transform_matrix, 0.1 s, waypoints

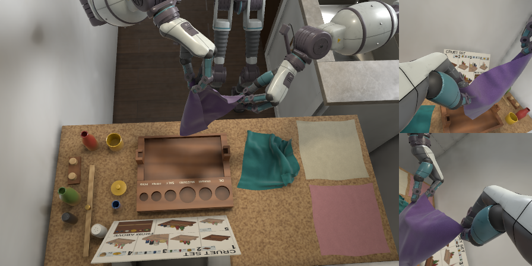R 760 -274 510, 51 0 -86, 48 83 29, 0, tips 17 46 153, 30 59 153, 6 62 154. L 730 -126 378, -3 -75 -66, -100 5 -1, 0, tips 20 -50 154, 31 -64 155, 5 -62 154. Base. Camera 1215 -303 1214, -40 4 -91, 3 100 3
right matrix: -0.714 0.479 0.511 0.760 0.559 0.829 0.004 -0.274 -0.422 0.288 -0.860 0.510; gripper: 0.000; thumb: 0.017 0.046 0.153; index: 0.030 0.059 0.153; middle: 0.006 0.062 0.154
left matrix: -0.041 -0.999 -0.027 0.730 -0.657 0.047 -0.752 -0.126 0.753 -0.013 -0.658 0.378; gripper: 0.000; thumb: 0.020 -0.050 0.154; index: 0.031 -0.064 0.155; middle: 0.005 -0.062 0.154
base: 0.000 0.000 0.000

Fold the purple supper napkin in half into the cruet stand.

right matrix: -0.662 0.587 0.466 0.757 0.656 0.754 -0.018 -0.296 -0.362 0.294 -0.885 0.492; thumb: 0.022 0.060 0.150; index: 0.029 0.053 0.151; middle: 0.006 0.060 0.153
left matrix: -0.039 -0.999 -0.003 0.729 -0.741 0.031 -0.671 -0.136 0.670 -0.024 -0.742 0.376; gripper: 0.001; thumb: 0.022 -0.065 0.149; index: 0.029 -0.052 0.151; middle: 0.006 -0.058 0.153
base: 0.001 0.000 0.000
